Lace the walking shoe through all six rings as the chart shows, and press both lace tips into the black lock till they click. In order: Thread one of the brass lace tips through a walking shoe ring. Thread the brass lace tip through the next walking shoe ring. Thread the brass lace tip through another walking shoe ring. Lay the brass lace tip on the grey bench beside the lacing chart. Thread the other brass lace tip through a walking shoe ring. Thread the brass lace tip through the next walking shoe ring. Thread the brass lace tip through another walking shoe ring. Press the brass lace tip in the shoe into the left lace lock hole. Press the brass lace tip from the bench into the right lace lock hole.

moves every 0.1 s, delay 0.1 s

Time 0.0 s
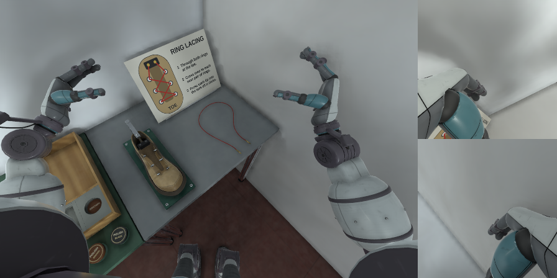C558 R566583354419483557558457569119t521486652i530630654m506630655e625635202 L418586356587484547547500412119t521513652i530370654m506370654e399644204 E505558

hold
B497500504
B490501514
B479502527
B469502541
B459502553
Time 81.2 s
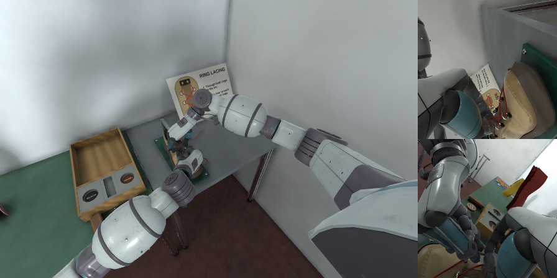C545 R470649378480598496421481442000t524549634i528566636m509556579e592603339 L474646372444539573421503438000t521454654i525435655m509446585e401640240 E477545

Rt500499500i500501500 L501501500
R502500501 L502501501
R502499502t500498500i500502500 L502501501m500499498
R501498504t500496500i499505500m500499505 L503500502
R502496506t500493499i499508499m500500507 L504501502499500500500
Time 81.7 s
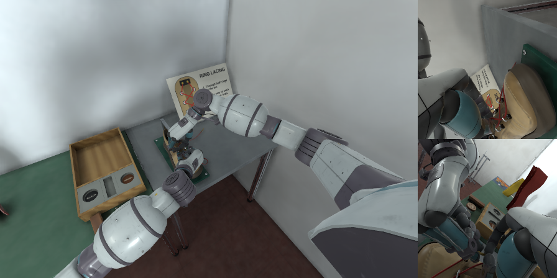C545 R470649378480598496421481442000t524548634i529567636m509556579e592603339 L475647372444539573421503438000t521454654i525435655m509446580e402640241 E477545

R503493509499501500500t500493499i498508499m500500507 L506501503498501500500
R504494513498503500500m500500507 L506500504492503497500
R504498515496505501500t500498500m500499506 L505499505483505493500
R504503515495507501500m500499505 L505497506476507491500
R504506515495509501500m500500502 L505498506473509490500
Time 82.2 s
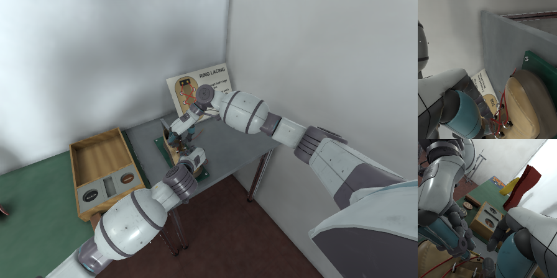C545 R472647383479598494419479446005t524540633i526576635m509555590e591602340 L478647374449550570419499441000t521454654i525435655m509445579e401637247 E477545

R503507512495508501500m500500502 L504499506477508491500
R502506508497505501500 L502500505484505493500
R501505503 L501502503492502496500
hold
L499500500499500499500
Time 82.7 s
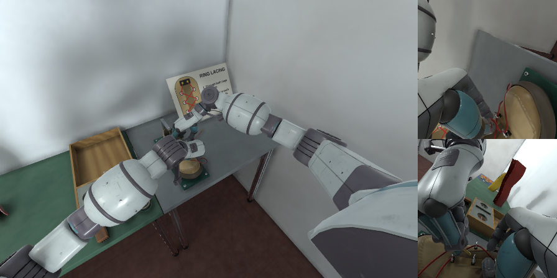C545 R473650388477597489414475456005t524540633i526576635m509554593e591604338 L481649376463575554413492452000t521454654i525435655m509445579e397626259 E477545

hold
hold
hold
R501501500500500501500 L500501503502500501500
R501503499501500502500 L500502505504500503500
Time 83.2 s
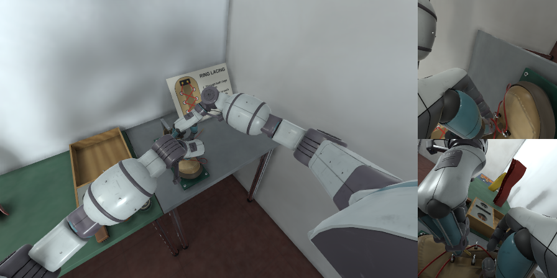C545 R473650388477597490414475456005t524540633i526576635m509554593e591604338 L480649376464576554413492452000t521454654i525435655m509445579e396626259 E477545

R502504498501500503500 L500504505507498504500
R502503498501500503500 L500503506510495505500
R503503499501500503500 L500503506512494505500
R502504499501500503500 L500503506512493506500e513514492
R502504499501500503500 L499504506512493506500
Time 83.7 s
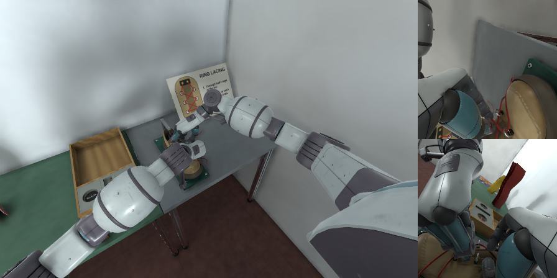C545 R474652388472596492415471456005t524540633i526576635m509554593e593606336 L480650380455564562417494445000t521454654i525435655m509445579e400630257 E477545

R502504499 L499503506511494506500
R501505499501500501500 L500502503507496504500
R500505498
R499505498
R499505499
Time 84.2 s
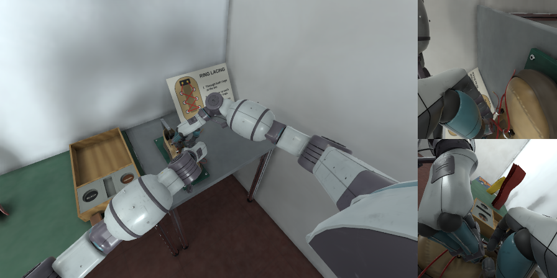C545 R474654387470595493416470455005t524540633i526576635m509554593e595608335 L479651381446553565421495438000t521454654i525435655m509445579e406635254 E477545

hold
hold
R500500500
hold
Rt500502500i500498500
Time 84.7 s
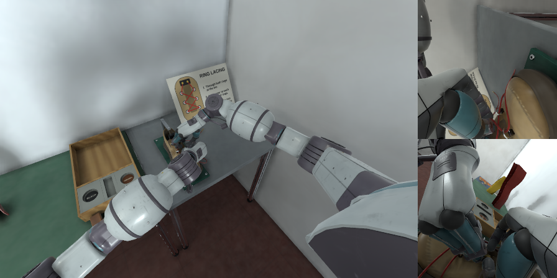C545 R474655387470595493416470455005t524540633i526576635m509554593e595608334 L479651381446553565421495438000t521454654i525435655m509445579e406635254 E477545

Rt500505500i501495500
hold
Rt500504500i501495500
Rt500503500i500495500
Rt500503500i500495500
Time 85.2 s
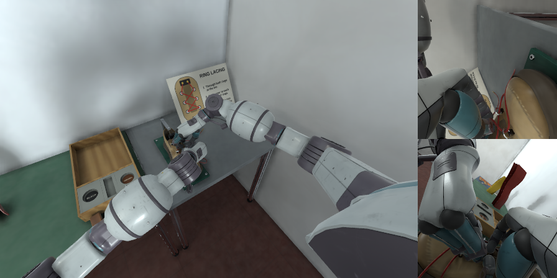C545 R474655387470595493416470455000t524545633i527571636m509554593e595608334 L479651381446553565421495438000t521454654i525435655m509445579e406635254 E477545

Rt500503500i501495500
Rt500504500
Rt500500499i500498499
Rt500502498i500497497m500500498
Rm500500496
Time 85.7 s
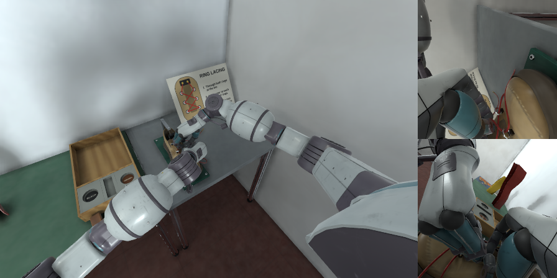C545 R474655387470595493416470455000t524547633i528566636m509554593e595608334 L479651381446553565421495438000t521454654i525435655m509445579e406635254 E477545

Rt501504499i501496499
Ri501496499m500500496
Rt501505498i501495498m500500496
Ri501495497m500500496
Rt501506497i501494497m500500496 Lm500499499
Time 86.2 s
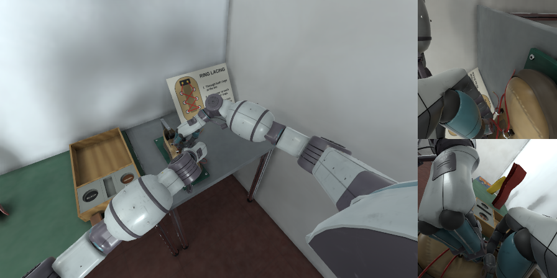C545 R474655387470595493416470455000t524548633i528566636m509555586e595608334 L479651381446553565421495438000t521454654i525435655m509445579e406635254 E477545

Lt501493498i501506498m500500502
Rt501507496i501493496m500501497 L500500499t501501499i500496500m500501508
R499500501 L501500498t500507499i498488500m500500510
R499499502501500501500t501508496i501492496m500501497 L502499496t500508500i498485501m500500508
R498496503507500503500 L504498495i499490499m500500507
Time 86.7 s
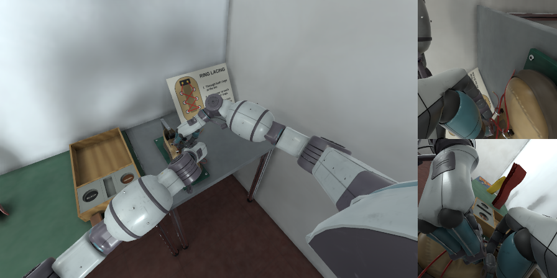C545 R474655387470595493416470455000t524548633i528566636m509555582e594608334 L479651381446553565421495438001t521457653i524428655m509445588e406636254 E477545

R497494503513500504500e514497496 L504498494t500502500i500498499
R497492502516500504500 L504498494
R498491502516500504500i502492495m500500498 L503497494501499500500
R498490501510499501500 L501493496502496501500
R498490500503498498500 L500489498504493501500
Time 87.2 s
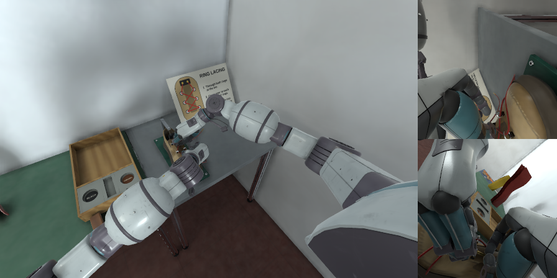C545 R473651389464592515418476448000t524548633i528565636m509556579e600607333 L481649378445553565422496438006t521461653i524422655m509446593e406637253 E477545

R496489500496496494500 L499486499505491500500
R496489501492494492500 L499486498505490500500
R496488502489493490500 L499484498505489501500
R497490502488493489500 L499484498505489502500
R498493502492495493500 L500489499504492501500
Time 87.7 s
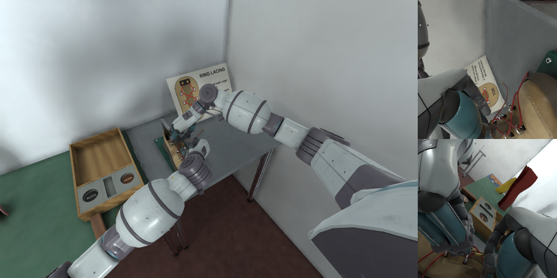C545 R471646389475597502420480443000t524548633i529565636m509556578e593603339 L480641377434547559434501425006t521461653i524422655m509446593e414640253 E477545

R499497501496498497500
hold
hold
hold
hold
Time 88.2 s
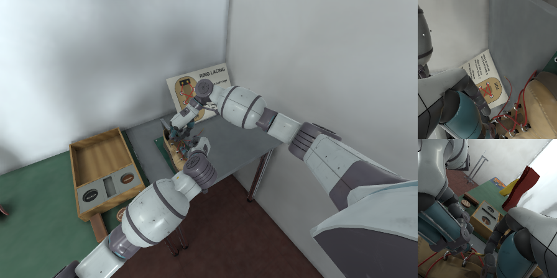C545 R471645389479598496421480442000t524548633i529565636m509556578e587600342 L480639376431545557438503422006t521461653i524422655m509446593e418642254 E477545

L497504504502505502500
L495506508503509503500
L493507510504511504500e473489497
L493506510504511504500
L493506510503509503500
R500500500 L495505509502507502500
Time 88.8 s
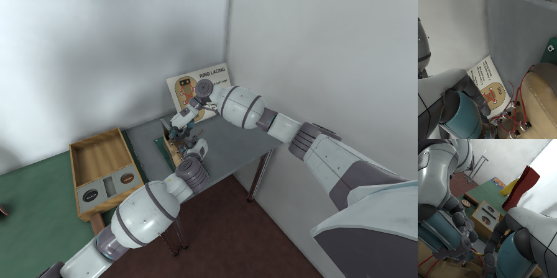C545 R471645389479598496421480442000t524548633i529565636m509556578e587600342 L478641381437538568427503431006t521461653i524422655m509446593e409638252 E477545

L496502507
L496501506
hold
hold
hold
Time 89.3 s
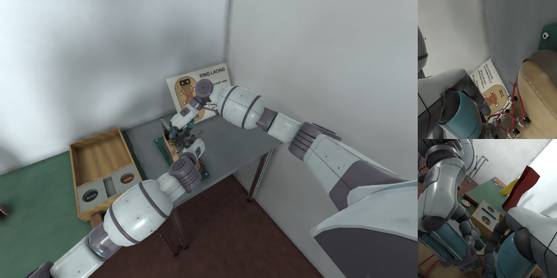C545 R471645389479598496421480442000t524548633i529565636m509556578e587600342 L476643384441536572423503436006t521461653i524422655m509446593e405636252 E477545

Lt500497500i500502500
L500500501t500496500i500504500
Lt500496500
Lt500496500i500504500
Lt500497500i500504500
Lt500497500i501504500
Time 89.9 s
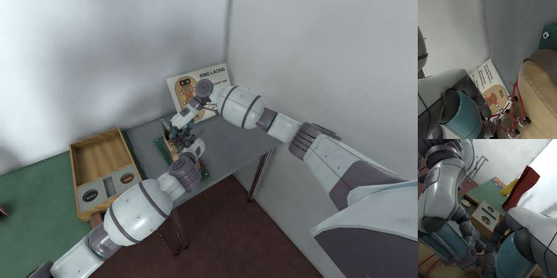C545 R471645389479598496421480442000t524548633i529565636m509556578e587600342 L476643384441536572423503436000t521456653i524427655m509446593e405636252 E477545

Lt500497500i501504500
Lt500496500i501504500
Lt500496500i500504500
Lt500501500i500502500
Lt500496499i500505499m500500499
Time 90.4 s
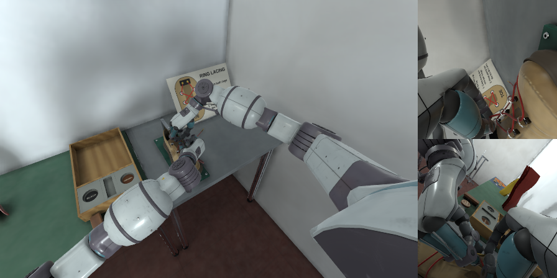C545 R471645389479598496421480442000t524548633i529565636m509556578e587600342 L476643384441536572423503436000t521453654i525431655m509446593e405636252 E477545

Lt500491497i501508497m500500496
Lt501489497i502510497
Lm500500496
Lm500500496
Lt501490497m500500496
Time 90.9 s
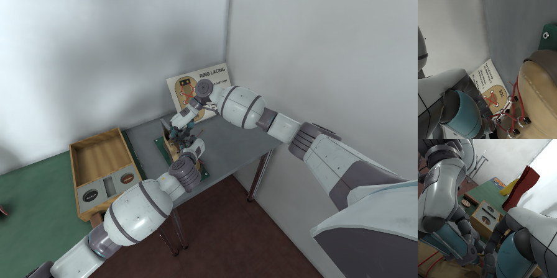C545 R471645389479598496421480442000t524548633i529565636m509556578e587600342 L476643384441536572423503436000t521452653i525433655m509445588e405636252 E477545

Li501510496m500500496
hold
Lm500500496
Rt501504498i500496497
R499500499t501500500i500499500 Lm500500496
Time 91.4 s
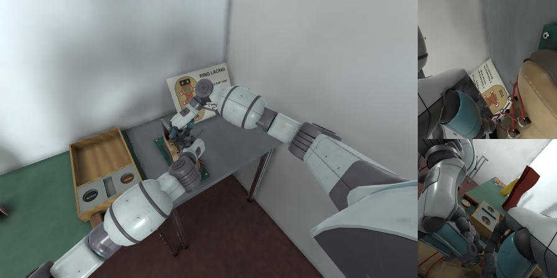C545 R471645389479598496421480442000t524548633i529565636m509556578e587600342 L476643384441536572423503436000t521452653i525433655m509445582e405636252 E477545

R498500499t500499500i500501500 L499500499
Rt500499500 Lm500499498
R497499500t500499500i500502500m500500501 L498501499
R496497501t500495500i499507500m500499506 L497501499
R494495501t500492500i498510500m500498509 L496500498500500499500
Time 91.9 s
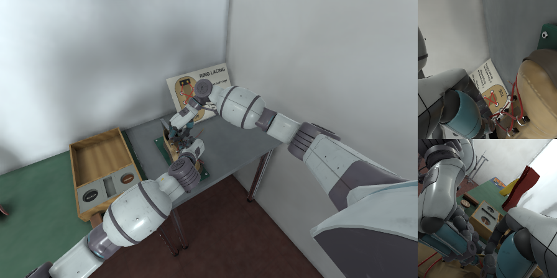C545 R470645389479598496421480442000t524546633i528567636m509556579e586601342 L475643384441536572423503436000t521452653i525433655m509444579e404636252 E477545

R493492502m500498509 L495500497499500498500
R492491503499501500500t500497500m500500507 L493499496495499495500
R491494504498502500500m500501505 L491497496489498489500
R491497504496502500500t500501500i500500499m500501504 L491495497484497483500
R491500504496501500500 L491497498480496480500
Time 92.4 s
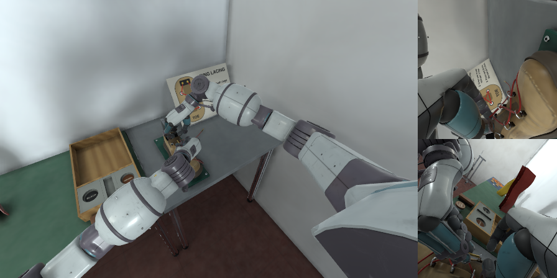C545 R466641391479598494420479444005t524539633i526576636m509554591e583600344 L472643382445550567425505434000t521452653i525433655m509444579e402635251 E477545

R491501505496502500500 L490497498480496480500
R491501505496502500500 L490496498480496480500e491486512
R493501503497502500500 L492499499484497484500
R496502501 L494500501490498490500
R500504501 L497504501495499495500
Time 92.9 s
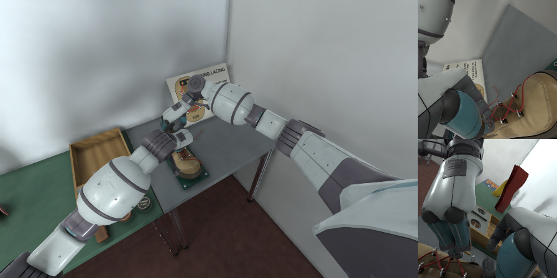C545 R462641392479597488418475448005t524540633i527576635m509554593e577600345 L468643380463582543430506428000t521452653i525433655m509444579e398629256 E477545

hold
hold
R500500500499500500500
hold
R499500500500500500500
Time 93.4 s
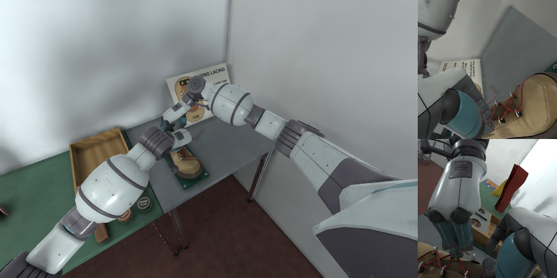C545 R462642392479597487418475448005t524540633i527576635m509554593e576600345 L468644380465584541431506428000t521452653i525433655m509444579e397629257 E477545

hold
R500500499501500500500 L500500500501500501500
R498504497505501496500 L499502501504500504500
R496507494510503491500e507491504 L498505502508501508500
R494508493513503488500 L496506503512503510500
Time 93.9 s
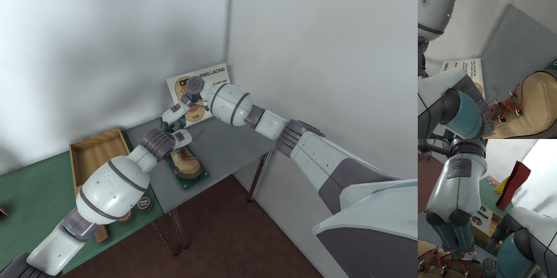C545 R461644392482598492417481448005t524540633i527576635m509554593e576600345 L467644381461581544431506428000t521452653i525433655m509444579e397629256 E477545

R494508493513503488500 L494505504514506511500
R494510492513503489500 L493504504515507512500
R495509493512503489500 L494504504514507511500
R497507496508502493500 L497503502509505507500
R500506499
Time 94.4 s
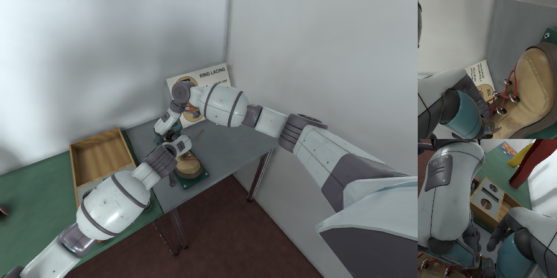C545 R460648389503599515413510451005t524540633i527576635m509554593e578595347 L465646384453560565423508437000t521452653i525433655m509444579e395631250 E477545

R502506500
R502506500
hold
R500502500
hold
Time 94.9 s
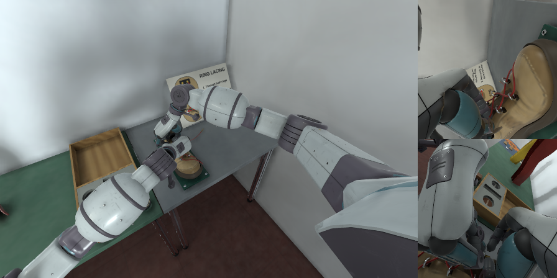C545 R460651389504599516413511452005t524540633i527576635m509554593e577596347 L464646384453558566422508438000t521452653i525433655m509444579e394631248 E477545

hold
Rt500502500i500499500
Rt500505500i500495500
hold
Rt500504500i500495500
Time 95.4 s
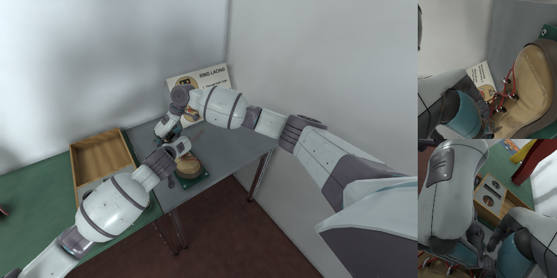C545 R460651389504599516413511452001t524543633i527573635m509554593e577596347 L464646384453558566422508438000t521452653i525433655m509444579e394631248 E477545

Rt501504500i501495500
Rt500503500
Rt500504500i501495500
Rt500500499i500499499 Lt501491498i502508498
Rt501502498i501497498m500500498 Lt501494499i501505499
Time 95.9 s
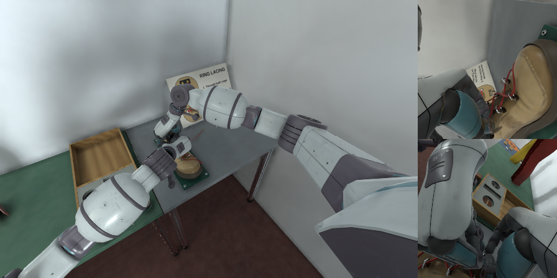C545 R460650389504599516413511452000t524548634i528568636m509554593e577596347 L464646384453559566422508438000t521452653i525433655m509444579e394632248 E477545

Ri501497497m500499496 Lt500495499m500500502
Rt501505498i501494498 Lm500501503
Ri501494497m500500496 Lt500494498m500501504
Ri501494497m500500496
Rt501505497i501493496m500500496
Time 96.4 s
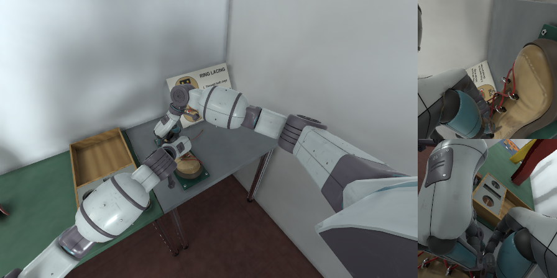C545 R460651389504599516413511452000t524549633i528568635m509554588e577596347 L464646384453559566422508438000t522453654i525432656m509445582e394632248 E477545

Rt501506497m500500496
Ri501492496m500500496 Lm500500501
R500500499t501507497m500500496 Lt500497499i500502499m500500503
R499500500 Lt500504499i499495499m500500507
Rm500501497 L502500498t500508500i499490500m500500508
